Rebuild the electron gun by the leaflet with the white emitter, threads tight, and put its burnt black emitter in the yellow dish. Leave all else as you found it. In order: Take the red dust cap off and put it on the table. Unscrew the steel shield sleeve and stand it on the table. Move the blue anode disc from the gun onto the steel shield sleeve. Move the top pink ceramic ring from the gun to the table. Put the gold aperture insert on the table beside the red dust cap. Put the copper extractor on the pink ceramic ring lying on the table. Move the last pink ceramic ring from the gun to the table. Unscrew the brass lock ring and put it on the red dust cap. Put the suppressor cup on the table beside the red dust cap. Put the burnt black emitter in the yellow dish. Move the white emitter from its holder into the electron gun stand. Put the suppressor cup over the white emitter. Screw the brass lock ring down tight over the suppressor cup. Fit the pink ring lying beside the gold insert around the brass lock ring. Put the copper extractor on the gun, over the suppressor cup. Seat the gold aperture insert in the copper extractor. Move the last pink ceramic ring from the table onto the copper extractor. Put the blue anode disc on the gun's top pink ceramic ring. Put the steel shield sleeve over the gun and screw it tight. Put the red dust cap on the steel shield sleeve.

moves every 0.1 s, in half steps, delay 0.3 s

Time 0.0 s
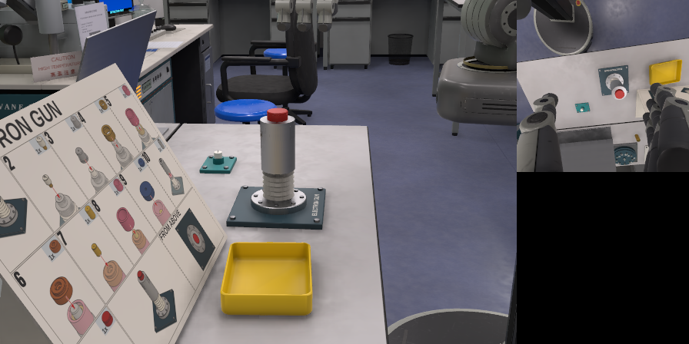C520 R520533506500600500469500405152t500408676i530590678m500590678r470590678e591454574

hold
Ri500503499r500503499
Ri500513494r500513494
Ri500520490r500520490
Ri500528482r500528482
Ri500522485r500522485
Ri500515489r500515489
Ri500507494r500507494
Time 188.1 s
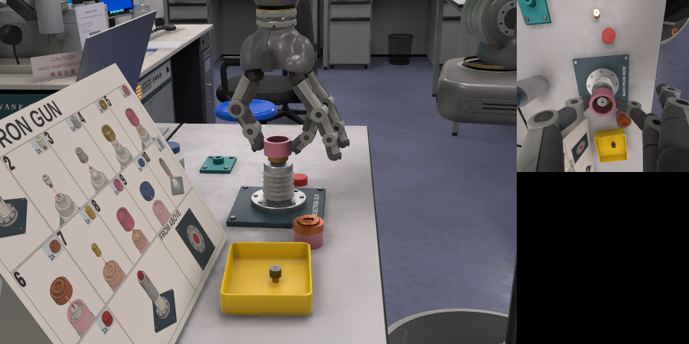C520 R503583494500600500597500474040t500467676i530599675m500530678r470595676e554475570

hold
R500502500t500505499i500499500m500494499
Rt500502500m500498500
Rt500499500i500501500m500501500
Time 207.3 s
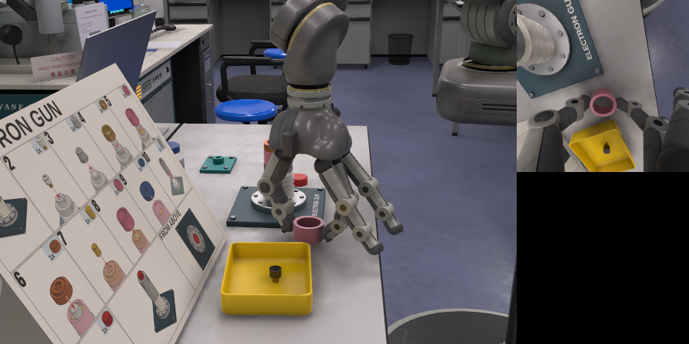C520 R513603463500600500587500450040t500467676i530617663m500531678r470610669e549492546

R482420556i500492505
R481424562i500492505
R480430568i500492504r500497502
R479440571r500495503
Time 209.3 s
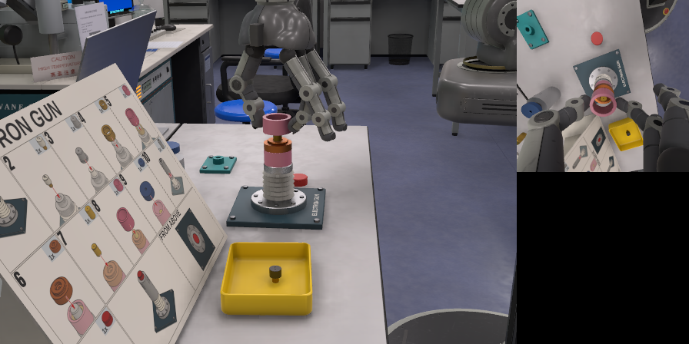C520 R503573495500600500586500450040t500467676i530594676m500531678r470601674e559472570

R500508500
hold
hold
hold
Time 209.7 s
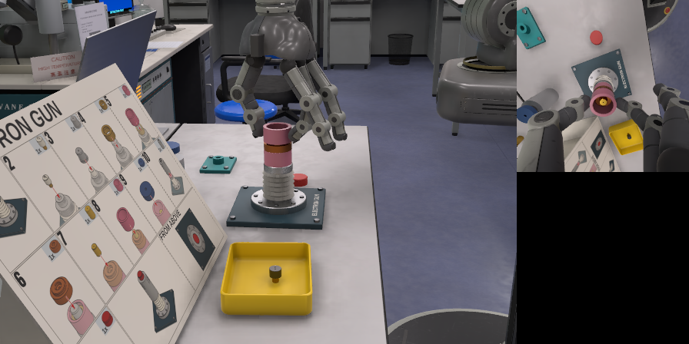C520 R503577495500600500586500450040t500467676i530594676m500531678r470601674e557473570

Rt500504499m500493499r500499500
Rt500501500m500498500
Rt500499500m500501500r500501500
R500498500t500498500m500502500r500501500
R500484500t500497500m500503500
R498468500t500496500m500504500
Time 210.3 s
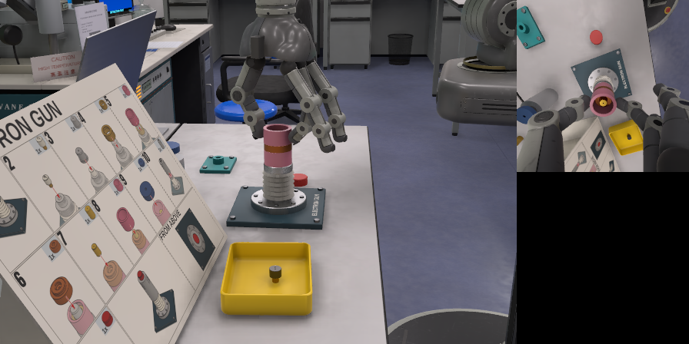C520 R503577495500600500587500450041t500467676i530594676m500532678r470600674e557473570

R487452502t500494500i500514493m500505500r500511493
R472448507i500517491r500513492
R441462514i500521488r500513491
R411480519i500515490r500511492
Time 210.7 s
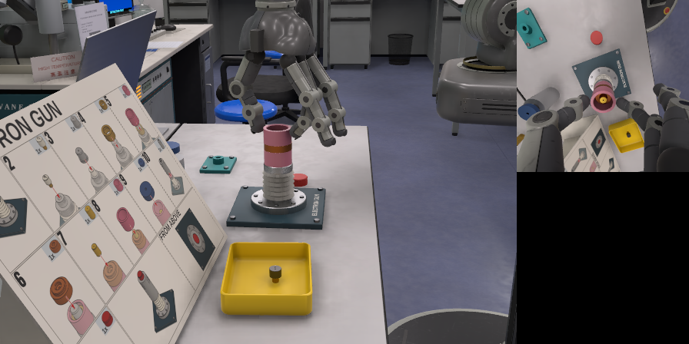C520 R503574494500600500587500450047t500464676i530594676m500535678r470601674e558472570

R399496519i500512491r500506495
R397508518i500509493r500507494
R399516519r500506495
R401524519r500506495
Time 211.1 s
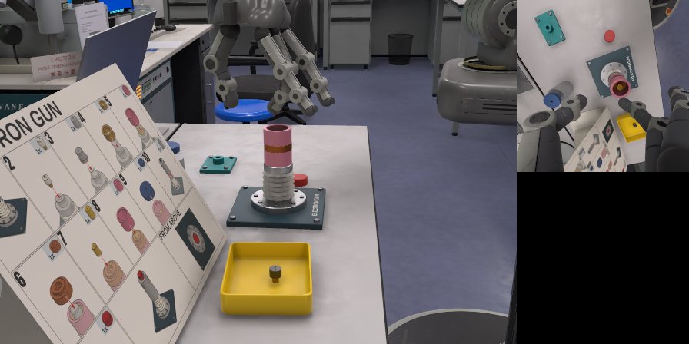C520 R490565497500600500587500450055t500460676i530615664m500538678r470614666e555475569

R414534517
R430542514r500502498
R456542508
R477534504
